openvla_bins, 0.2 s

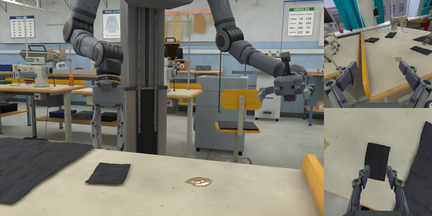R -140 86 778, 1 99 -14, -100 0 -10, 46. L 325 -30 818, -50 33 -80, -84 4 54, 106. Camera 287, 1 -99 -15

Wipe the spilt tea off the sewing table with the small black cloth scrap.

130 129 129 128 128 127 110 128 128 128 128 128 128 255
